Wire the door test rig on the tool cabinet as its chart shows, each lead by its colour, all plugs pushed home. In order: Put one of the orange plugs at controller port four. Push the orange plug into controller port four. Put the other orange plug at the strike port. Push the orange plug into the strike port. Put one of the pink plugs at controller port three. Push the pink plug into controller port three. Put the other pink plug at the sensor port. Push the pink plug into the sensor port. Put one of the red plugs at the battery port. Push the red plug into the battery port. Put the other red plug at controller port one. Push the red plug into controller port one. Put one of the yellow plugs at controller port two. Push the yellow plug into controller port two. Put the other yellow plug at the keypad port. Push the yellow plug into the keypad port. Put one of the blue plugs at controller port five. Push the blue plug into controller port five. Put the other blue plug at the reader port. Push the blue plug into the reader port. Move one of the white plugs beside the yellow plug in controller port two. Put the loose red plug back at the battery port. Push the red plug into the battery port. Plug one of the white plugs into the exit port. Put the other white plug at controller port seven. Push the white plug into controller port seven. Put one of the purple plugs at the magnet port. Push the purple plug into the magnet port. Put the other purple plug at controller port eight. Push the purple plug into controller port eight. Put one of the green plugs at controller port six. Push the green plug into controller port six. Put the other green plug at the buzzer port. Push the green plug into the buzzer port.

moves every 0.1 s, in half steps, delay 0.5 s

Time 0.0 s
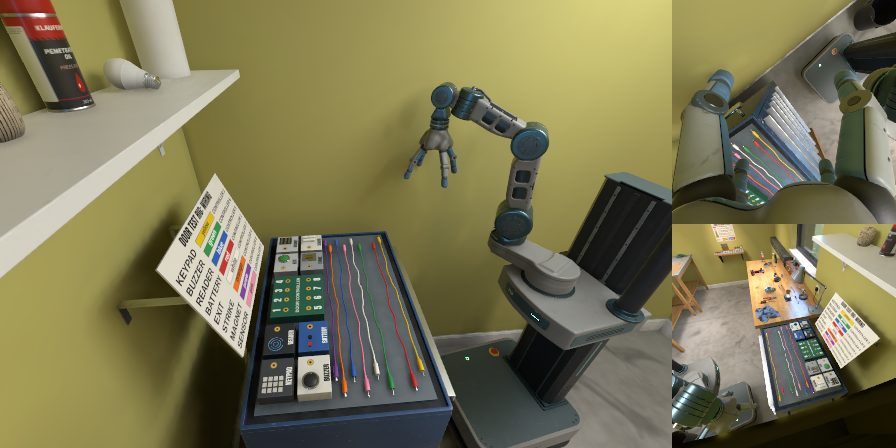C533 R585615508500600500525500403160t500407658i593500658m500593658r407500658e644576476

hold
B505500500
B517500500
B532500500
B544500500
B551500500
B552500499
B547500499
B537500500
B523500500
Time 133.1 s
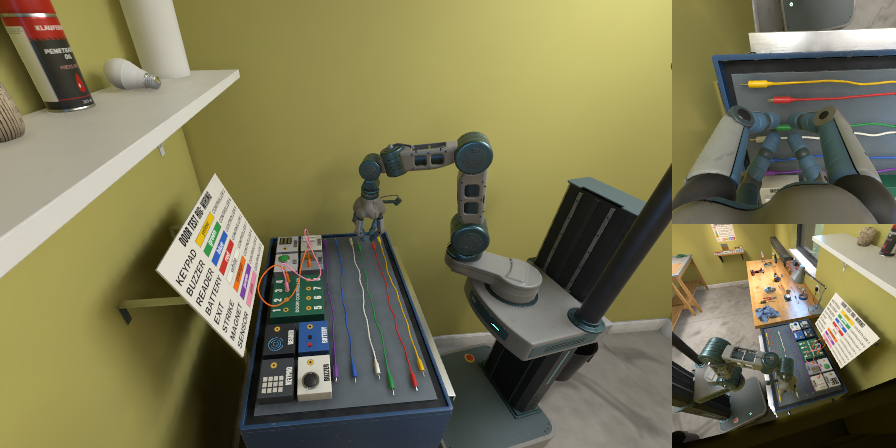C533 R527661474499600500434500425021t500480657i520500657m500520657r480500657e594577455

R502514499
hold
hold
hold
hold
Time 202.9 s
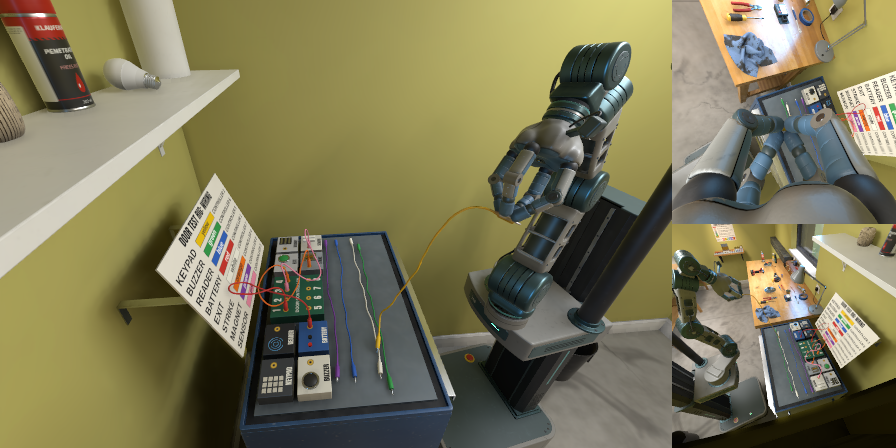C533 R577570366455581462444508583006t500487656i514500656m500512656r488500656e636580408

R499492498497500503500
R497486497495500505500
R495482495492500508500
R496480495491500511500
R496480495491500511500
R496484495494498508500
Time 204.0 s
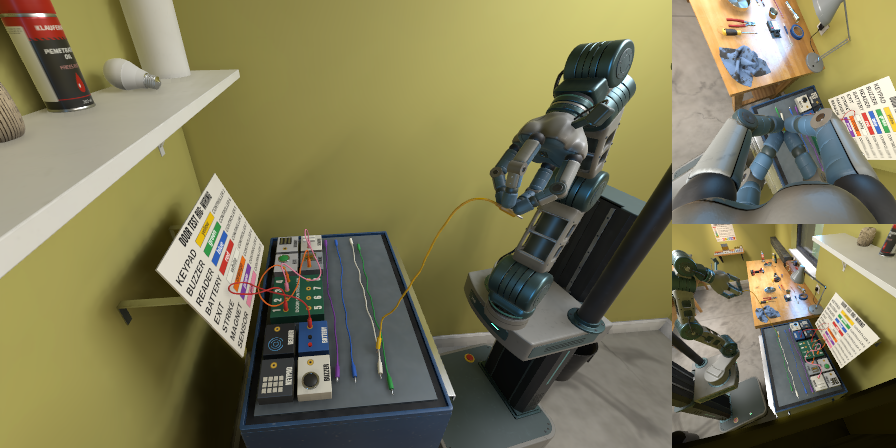C533 R576565364449574456444510582006t500487656i514500656m500512656r488500656e637580410

hold
hold
hold
hold
hold
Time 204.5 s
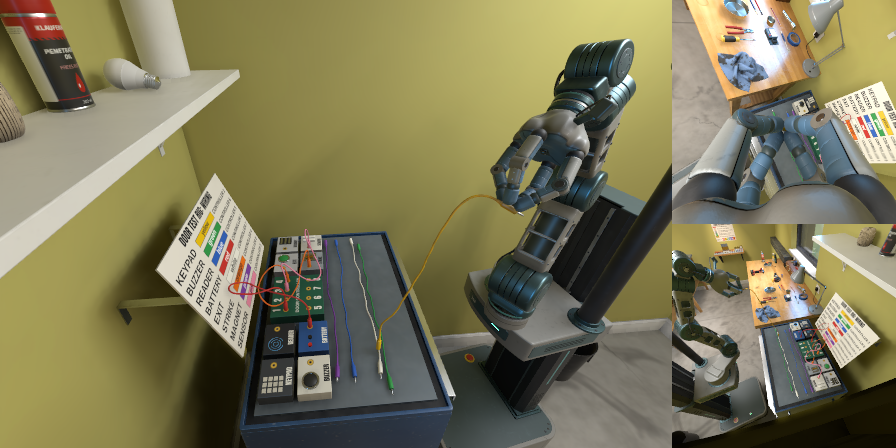C533 R575563364448572454443510581006t500487656i514500656m500512656r488500656e637581410

R505500496
R512500490498498501500
R522498483498496499500
R529496477495494497500
R532496472495494497500
R533498470495494497500
R533498470495494497500
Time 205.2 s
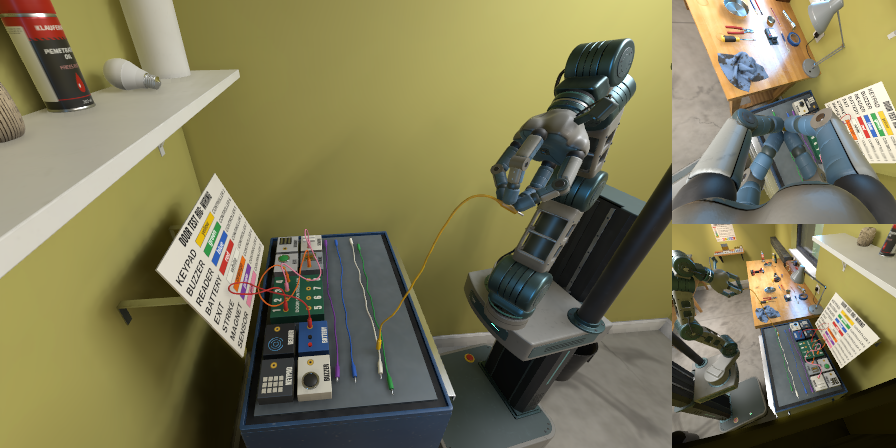C533 R575563363448572454443510581006t500487656i514500656m500512656r488500656e637581410

R534496472493492498500
R532496472493492498500
R530496475495494497500
R523498479495496497500
R515500487
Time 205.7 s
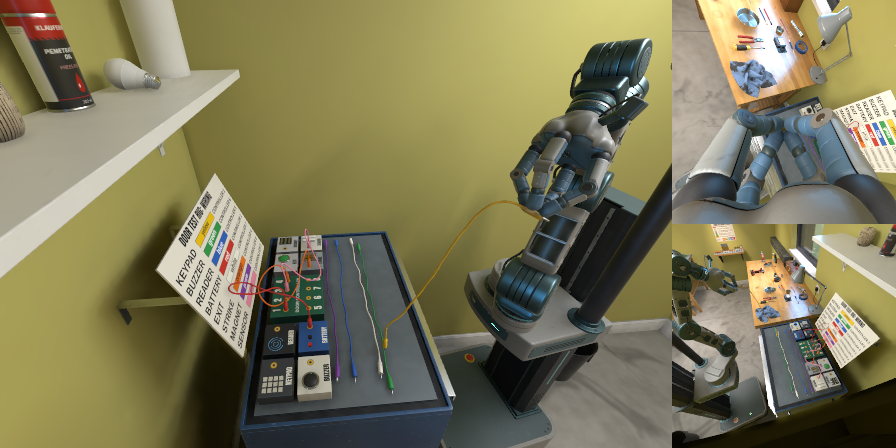C533 R583562357451571449439514578006t500487656i514500656m500512656r488500656e640581409

R507500496
R502500499500498500500
hold
hold
hold
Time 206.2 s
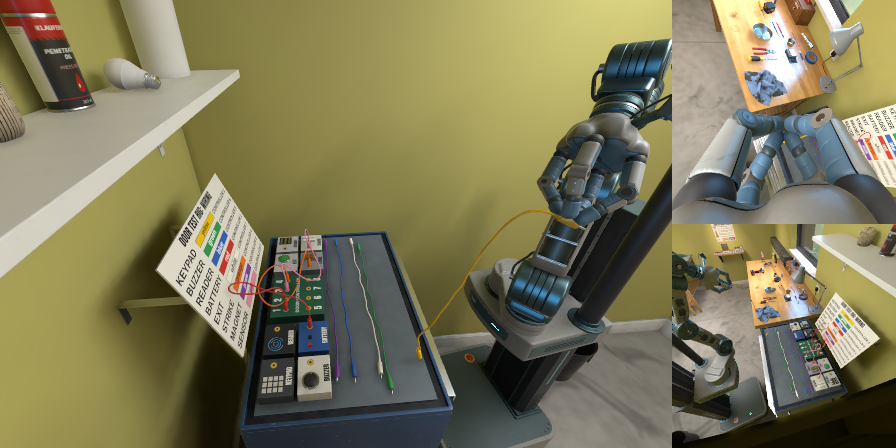C533 R591562350456570444436519574006t500487656i514500656m500512656r488500656e643581409

hold
hold
hold
hold
hold
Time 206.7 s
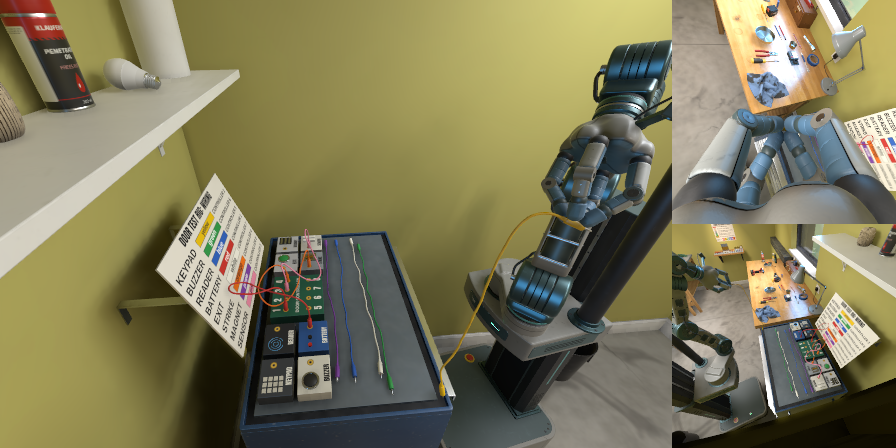C533 R592562349456569443435520573006t500487656i514500656m500512656r488500656e644581409

hold
hold
hold
hold
hold
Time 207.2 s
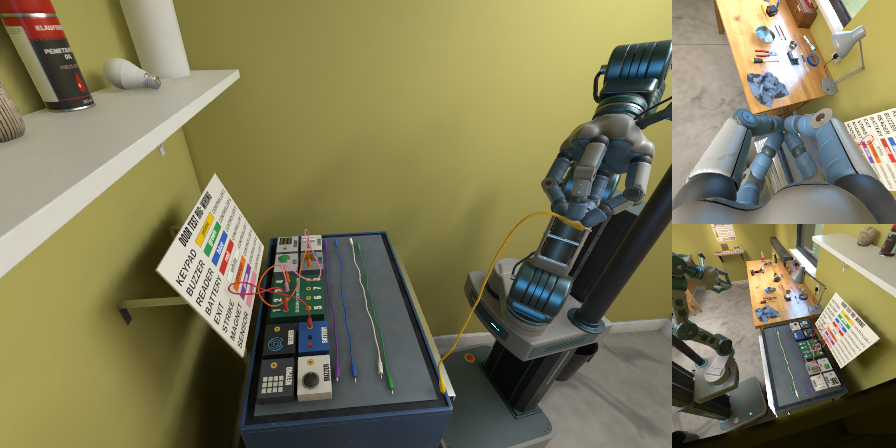C533 R592562349456569443435520573006t500487656i514500656m500512656r488500656e644581409

hold
hold
hold
hold
hold
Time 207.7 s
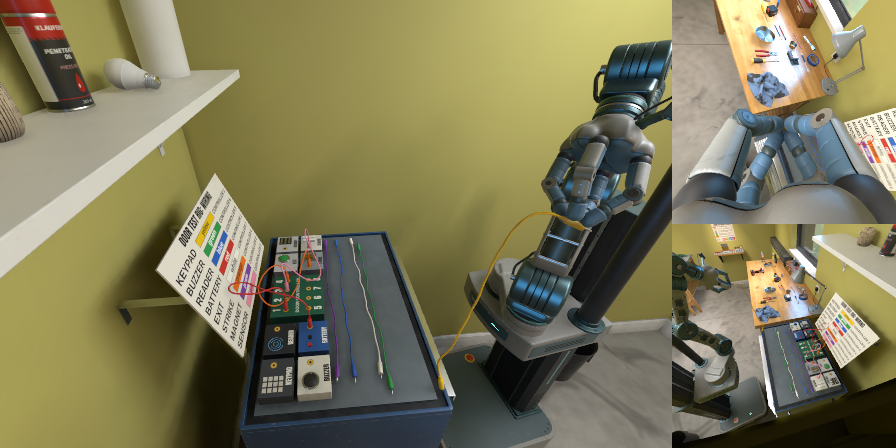C533 R592562349456569443435520573006t500487656i514500656m500512656r488500656e644581409

hold
hold
hold
hold
hold
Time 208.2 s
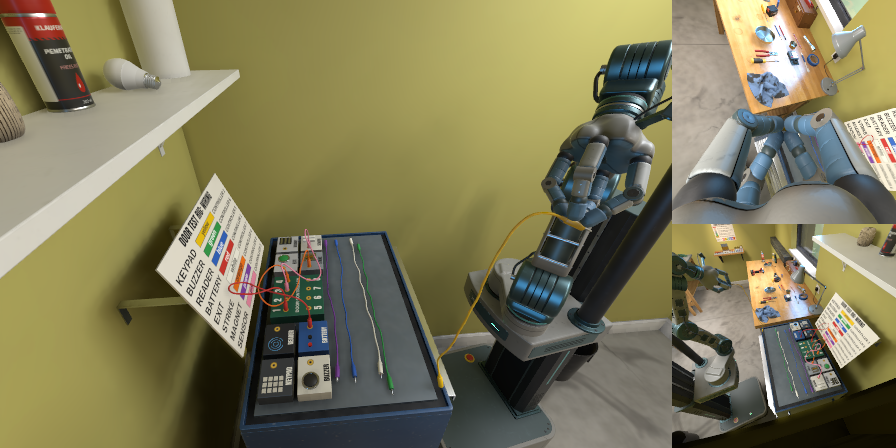C533 R592562349456569443435520573006t500487656i514500656m500512656r488500656e644581409

hold
hold
hold
hold
hold
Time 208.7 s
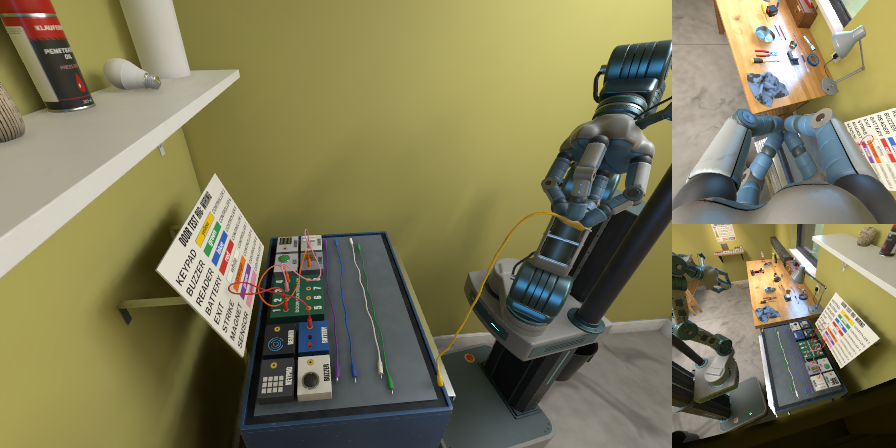C533 R592562349456569443435520573006t500487656i514500656m500512656r488500656e644581409

hold
hold
hold
hold
hold
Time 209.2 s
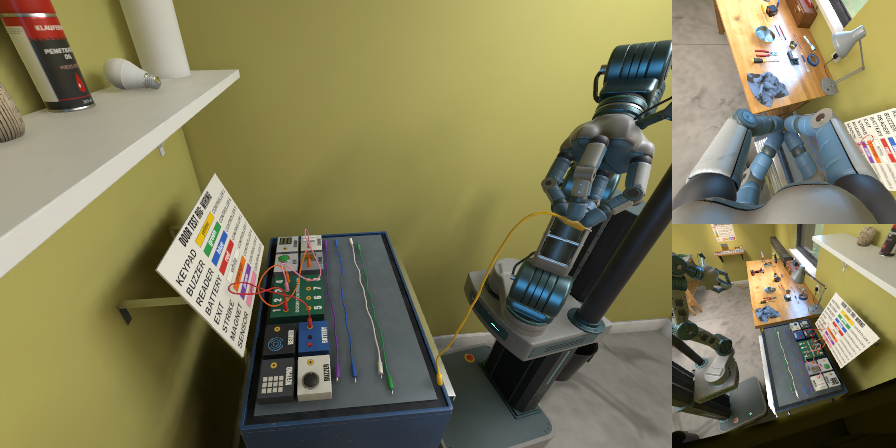C533 R592562349456569443435520573006t500487656i514500656m500512656r488500656e644581409

hold
hold
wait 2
R498496501499500502500
R498492501497502503500
R497488503495502505500
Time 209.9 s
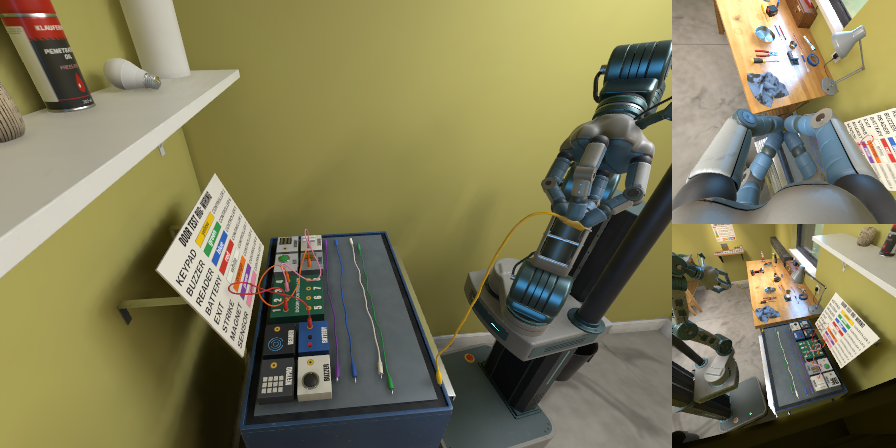C533 R592562349456569443435520573006t500487656i514500656m500512656r488500656e644581409

R497486503493500506500
R493484506492500508500
R492482508492502508500
R490482509493502510500
R487486512494502508500
R482490516498504507500
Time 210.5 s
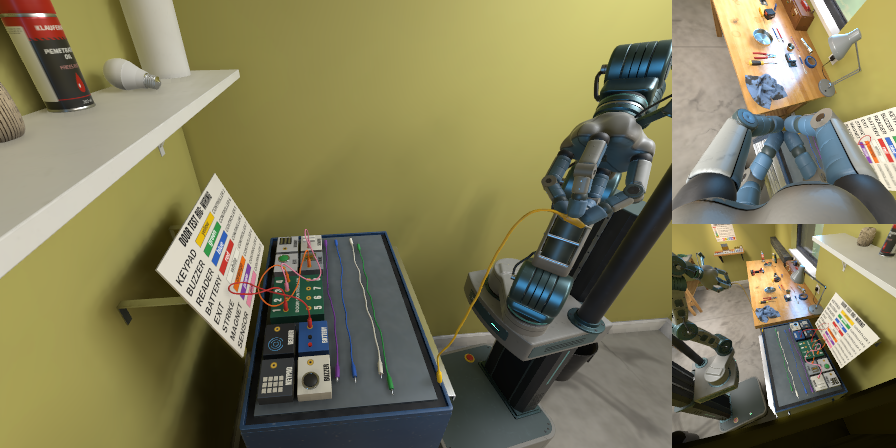C533 R592560350454567442435520573006t500487656i514500656m500512656r488500656e644581409

R478494517501506504500
R478496517501506504500
R478498519503506503500
R479498521503506503500
R478500519503506503500
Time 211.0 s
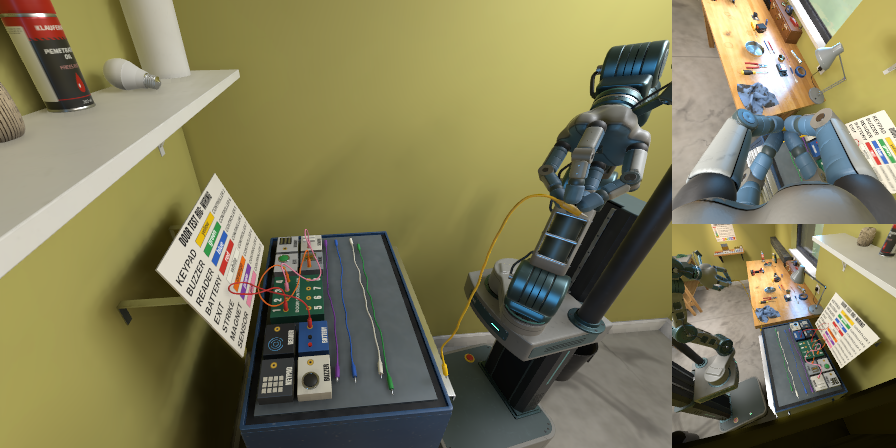C533 R589556351449560438434520573006t500487656i514500656m500512656r488500656e644582412

R478500517
R478498519502504501500
R482498516502506501500
R487500512
R490500507501502502500
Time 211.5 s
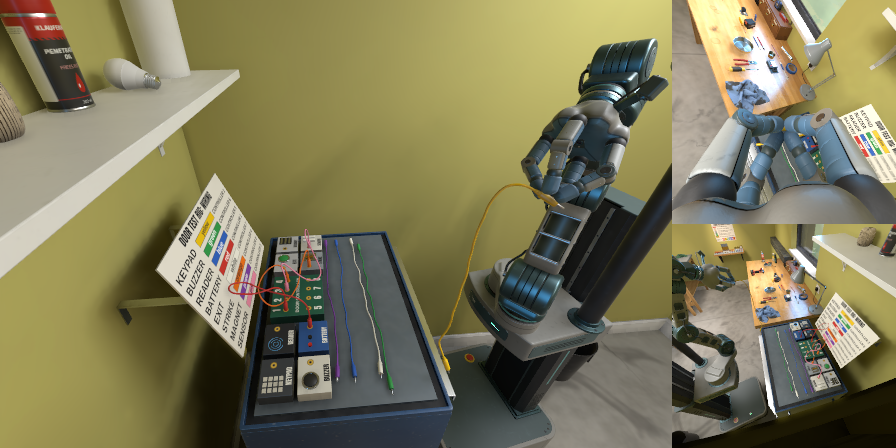C533 R583555356444559441438517576006t500487656i514500656m500512656r488500656e643582412

R491500507501502502500
hold
hold
hold
hold
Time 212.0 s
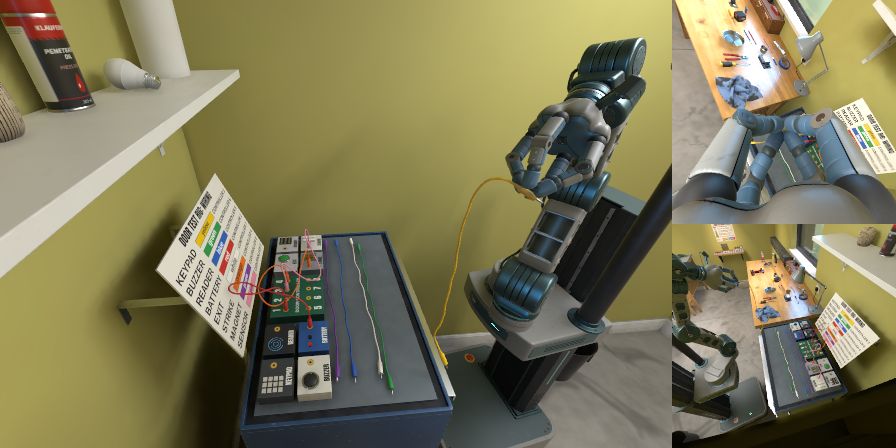C533 R578555360441559445440514579006t500487656i514500656m500512656r488500656e641582412

hold
hold
hold
hold
hold
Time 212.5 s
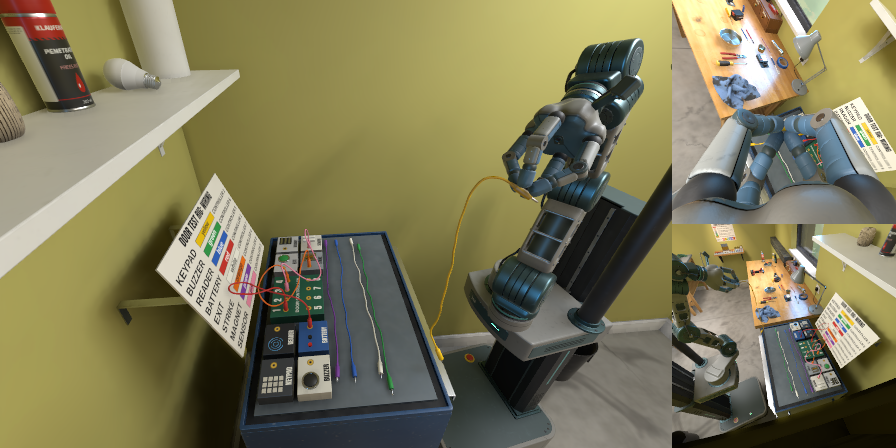C533 R577555361440559445441514580006t500487656i514500656m500512656r488500656e641582412

hold
hold
hold
hold
hold
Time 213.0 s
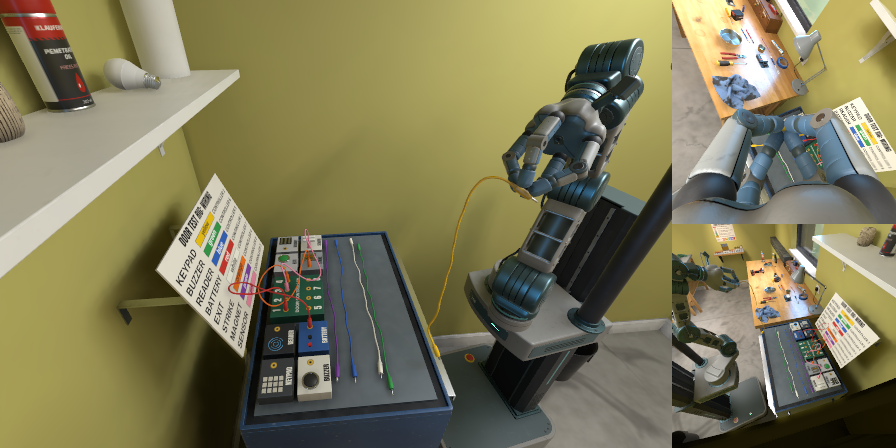C533 R577555361440559445441514580006t500487656i514500656m500512656r488500656e641582412

hold
hold
hold
hold
hold
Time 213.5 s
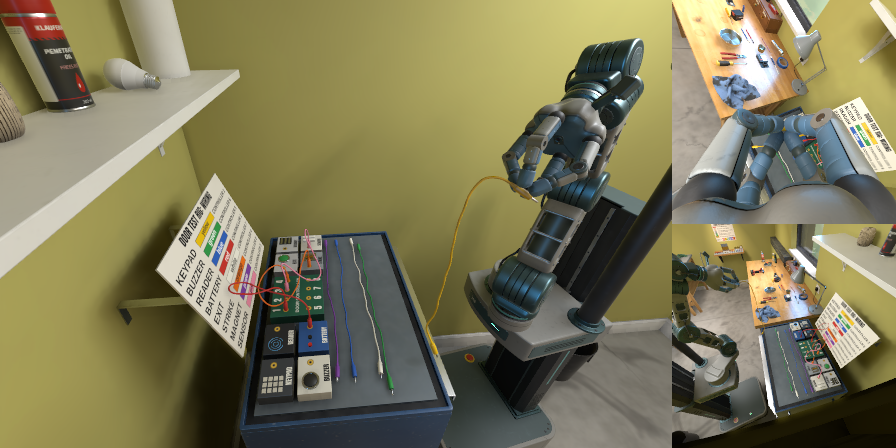C533 R577555361440559445441514580006t500487656i514500656m500512656r488500656e641582412

hold
hold
hold
hold
hold
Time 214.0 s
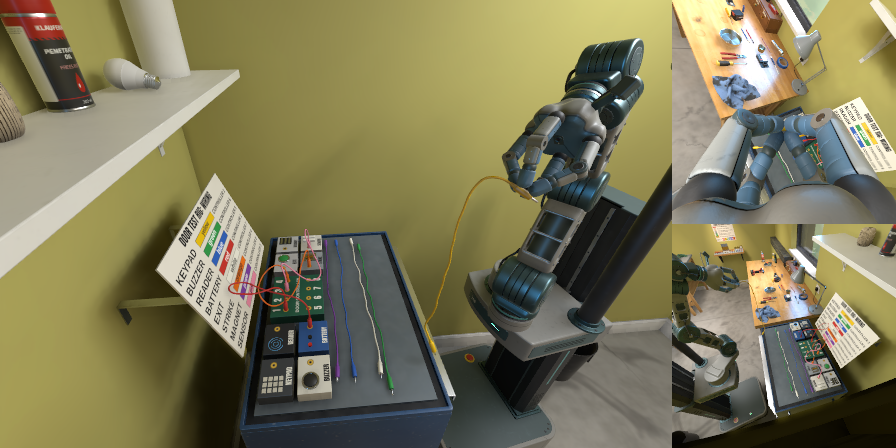C533 R577555361440559445441514580006t500487656i514500656m500512656r488500656e641582412

hold
hold
hold
hold
hold
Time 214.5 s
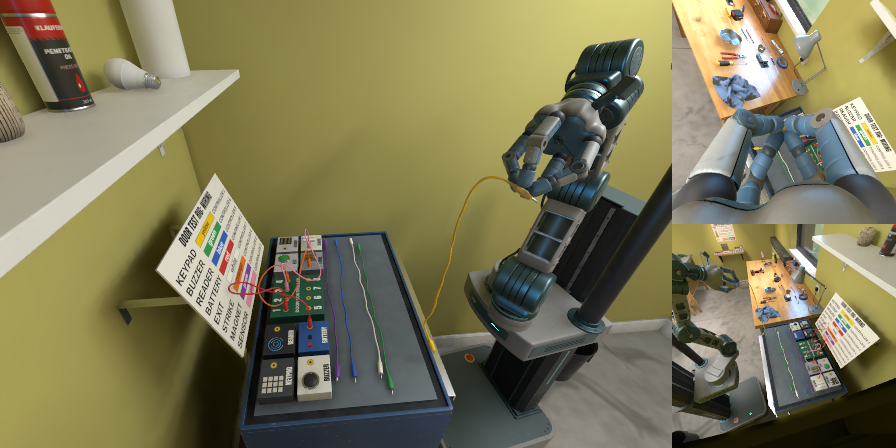C533 R577555361440559445441514580006t500487656i514500656m500512656r488500656e641582412

hold
hold
hold
hold
hold
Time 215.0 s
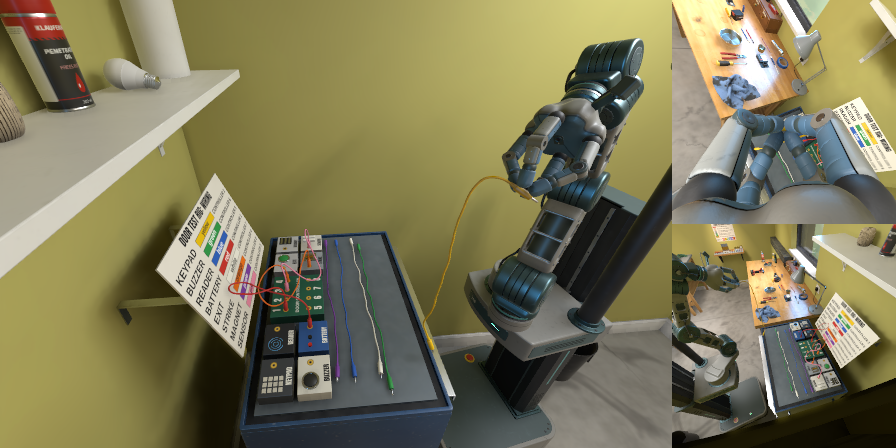C533 R577555361440559445441514580006t500487656i514500656m500512656r488500656e641582412

hold
R498500501
R494500502
R490500501
R486500502501502502500
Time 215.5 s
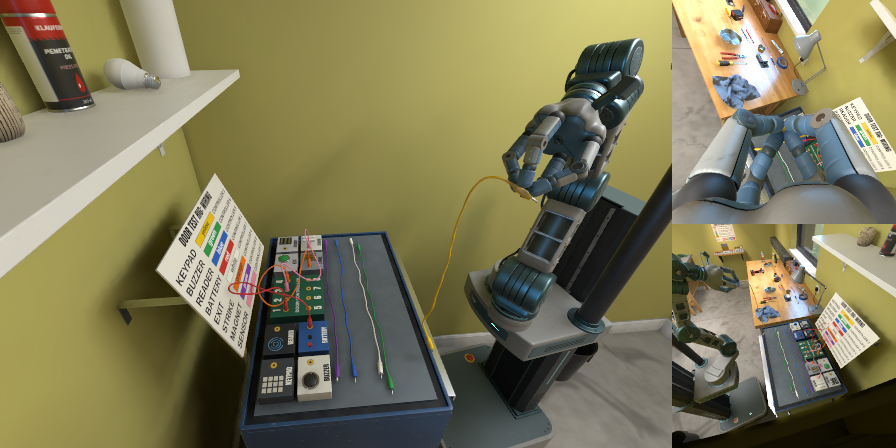C533 R577555361440559445441514580006t500487656i514500656m500512656r488500656e641582412

R484500500
R480500502499502504500
R475502501499504504500
R473502501
R475500501501504502500
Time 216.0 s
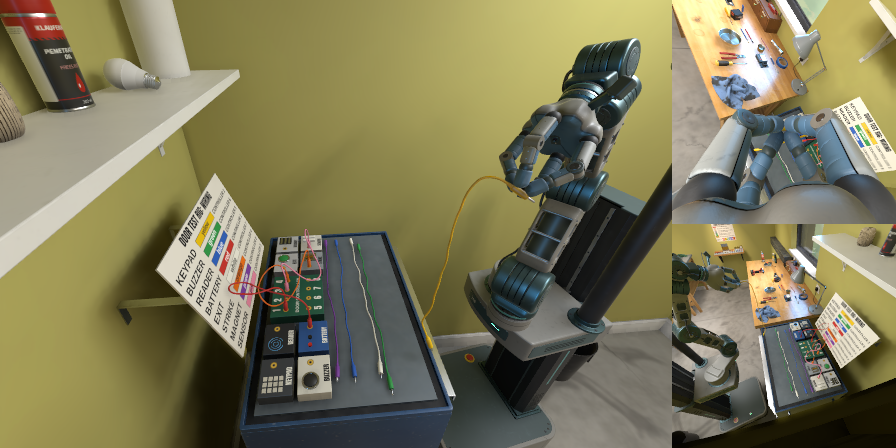C533 R575555361440559446441514580006t500487656i514500656m500512656r488500656e640582413

R476500503501504504500
R482500501
R488500501499502502500
R490500501
R492500500
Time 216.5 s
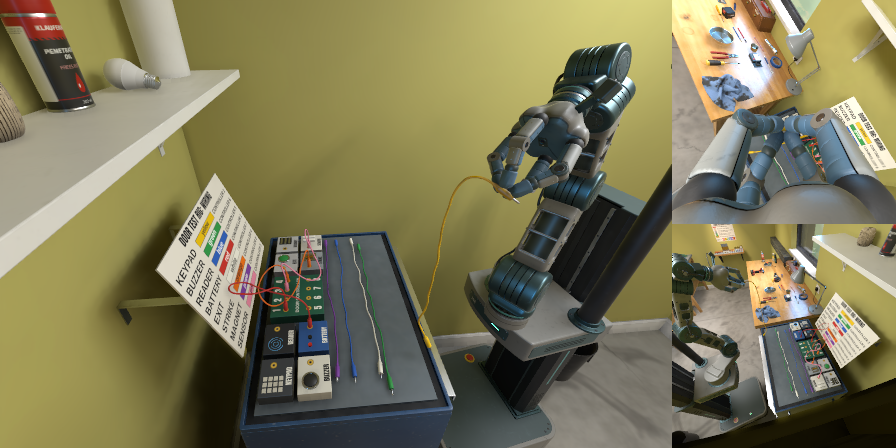C533 R569555361437557447443512581006t500487656i514500656m500512656r488500656e639582413

R496506501
R499512502502500499500
R501520504504500499500
R500526506503500497500
R500532515505502496500
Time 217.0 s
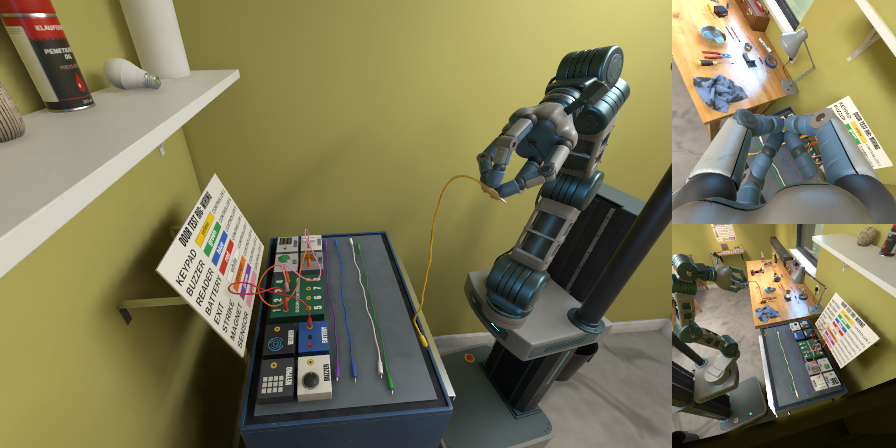C533 R565555361435556448444512582006t500487656i514500656m500512656r488500656e637582413

R498536523509502495500
R501536533513502496500
R499538542515502496500
R499538550515502496500e506514521
R498538551515502496500
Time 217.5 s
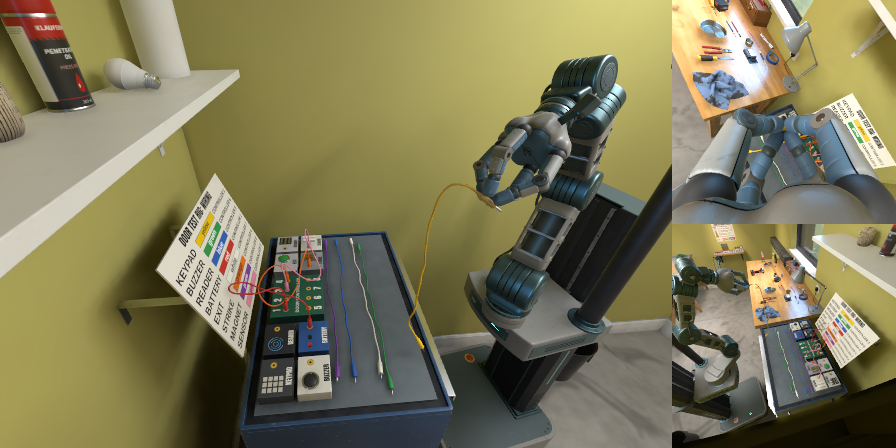C533 R565560362436558450444510583006t500487656i514500656m500512656r488500656e639583415

R494542554517502493500
R491546550519500493500
R488550553519500493500
R485554556518500491500
R483554557520500490500
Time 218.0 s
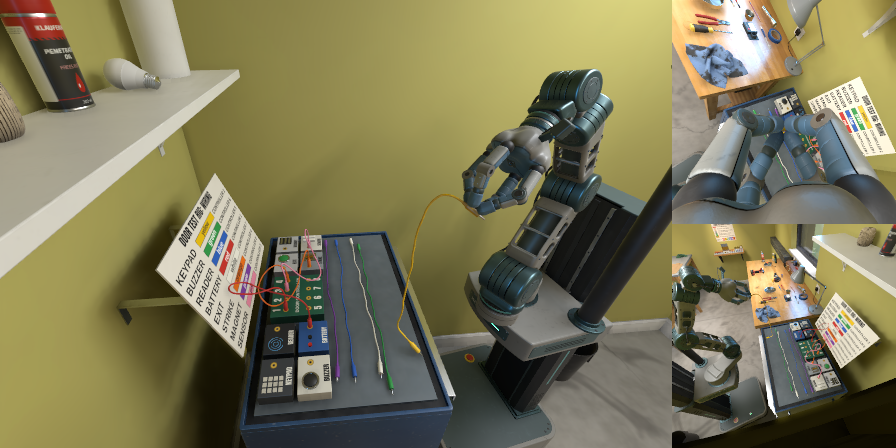C533 R564570373437565458446502584006t500487656i514500656m500512656r488500656e642586419

R482552555520502490500
R484550552518502491500
R487548549516500491500
R488538539513500494500
R492524525510500497500
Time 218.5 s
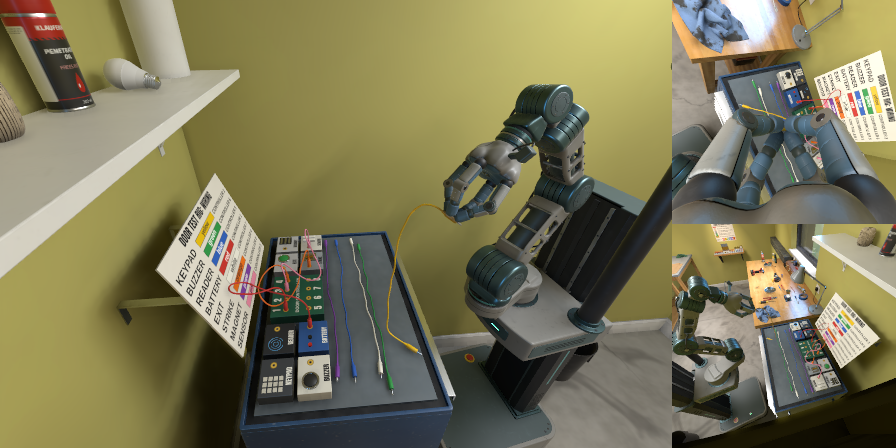C533 R561584387441575469446492584006t500487656i514500656m500512656r488500656e643590424

R497510511506502498500
hold
hold
hold
R500500500
